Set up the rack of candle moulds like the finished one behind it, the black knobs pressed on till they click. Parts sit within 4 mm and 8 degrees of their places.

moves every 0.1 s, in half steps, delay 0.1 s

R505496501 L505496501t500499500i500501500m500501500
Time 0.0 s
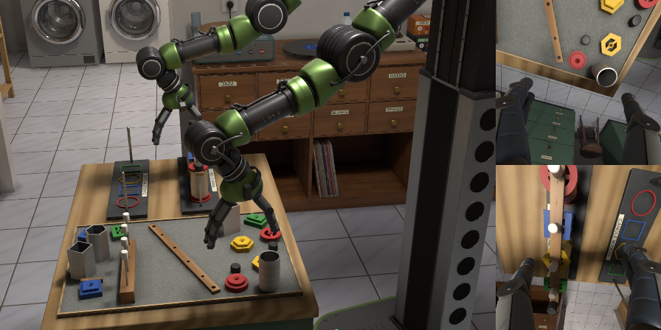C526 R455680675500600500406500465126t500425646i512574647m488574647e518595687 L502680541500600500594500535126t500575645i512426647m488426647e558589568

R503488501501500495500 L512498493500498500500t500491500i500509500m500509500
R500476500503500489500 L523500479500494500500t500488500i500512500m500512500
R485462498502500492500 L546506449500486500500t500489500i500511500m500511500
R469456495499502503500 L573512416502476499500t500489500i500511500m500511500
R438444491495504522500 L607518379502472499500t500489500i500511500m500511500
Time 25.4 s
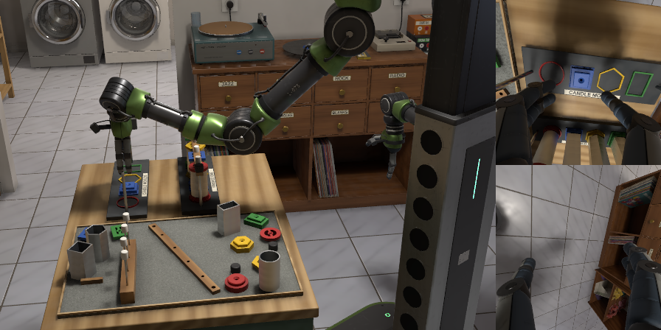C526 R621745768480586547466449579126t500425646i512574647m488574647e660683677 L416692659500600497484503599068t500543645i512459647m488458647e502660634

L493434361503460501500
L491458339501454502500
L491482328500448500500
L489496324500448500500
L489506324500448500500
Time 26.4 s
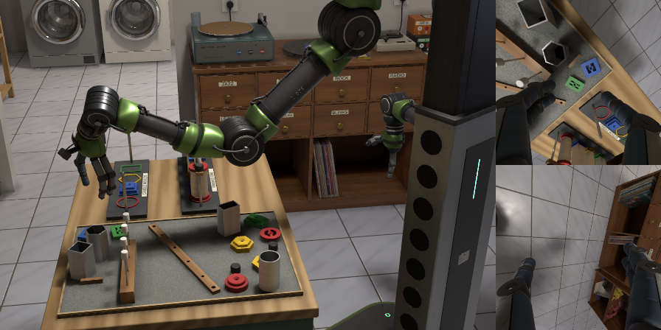C526 R621745768480586547466449579126t500425646i512574647m488574647e660683677 L410680597501600500428501569068t500543645i512459647m488458646e500655606

L492530360500458500500
L494538382500464500500
L496546416498474501500
L499550444498482501500
L501542471498490501500
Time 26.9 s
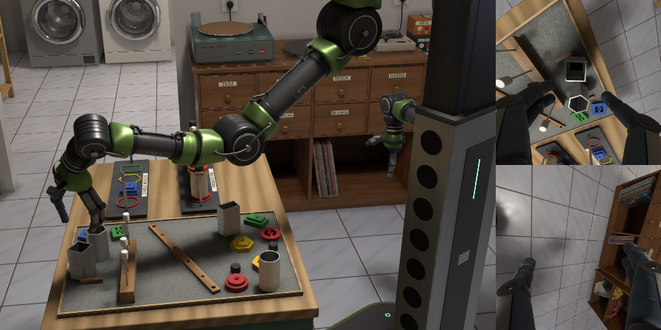C526 R621745768480586547466449579126t500425646i512574647m488574647e660683677 L408687564501600501409500540068t500543645i512459647m488458646e499649594

L502530485498494501500
L502516496
hold
hold
L503498501
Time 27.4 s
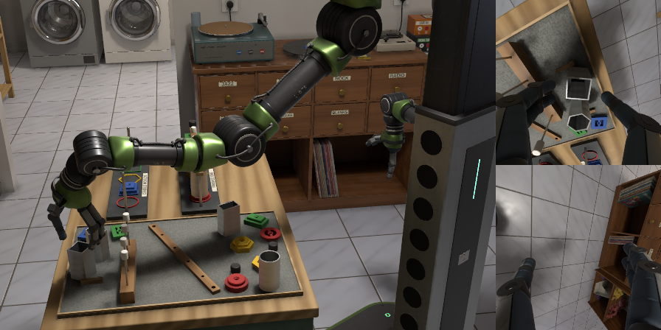C526 R621745768480586547466449579126t500425646i512574647m488574647e660683677 L407694560500600500407500536068t500543645i512459647m488458646e500649593

hold
L502500499t500496500i500504499m500504500
L503514501t500495500i500505499m500505500
L503530501t500495500i500505500m500505500
L503540501t500495500i500505500m500505500
L502538499t500495500i500505500m500505500
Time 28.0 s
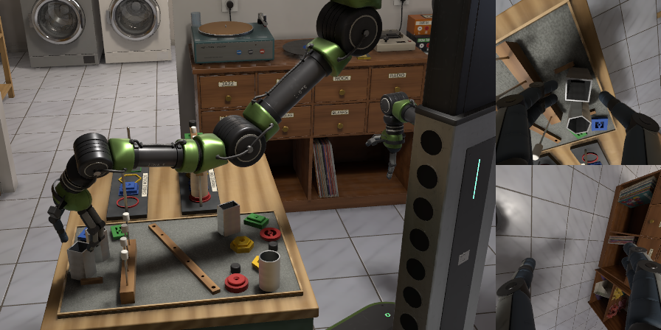C526 R621745768480586547466449579126t500425646i512574647m488574647e660683677 L407697560501600500407501536060t500539645i512463646m488462646e500649593

L502526499t500495500i500505500m500505500
L503514501t500495500i500505500m500505500
Lt500495500i500504500m500505500
Lt500495500i500505500m500505500
Lt500495500i500504500m500505500
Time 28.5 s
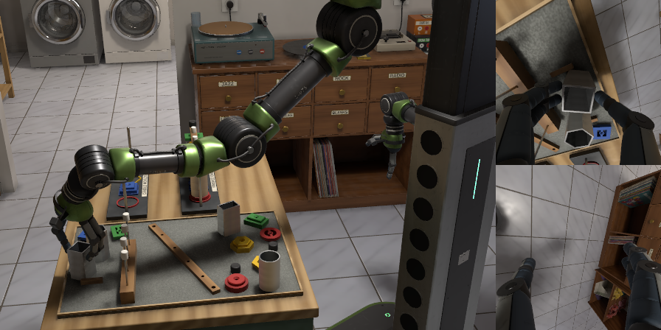C526 R621745768480586547466449579126t500425646i512574647m488574647e660683677 L407703560501600500407500536046t500532645i512469646m488469646e500650593

Lt500495500i500505500m500505500
Lt500498500m500505500
Lt500497500i500502500m500502500
Lt500491498i500506499m500506499
L502494499t500485495i500510497m500510497
L502480499t500484495i500511497m500511497
L502458499t500484495i500513497m500513497
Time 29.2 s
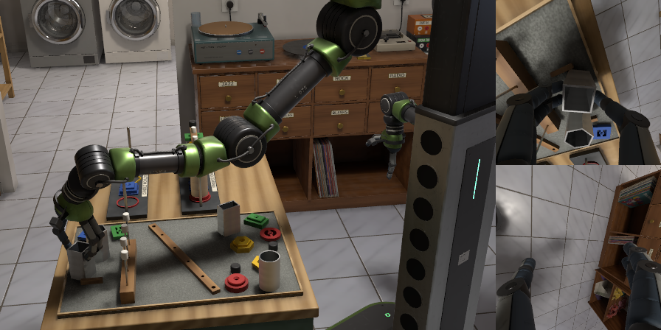C526 R621745768480586547466449579126t500425646i512574647m488574647e660683677 L407702560500600500407500536038t500528646i512473647m488473647e500650593

L503420501501502502500t500485496
L504388502501506502500
L500374516500510500500
L495382538500516500500
L488408577500524500500
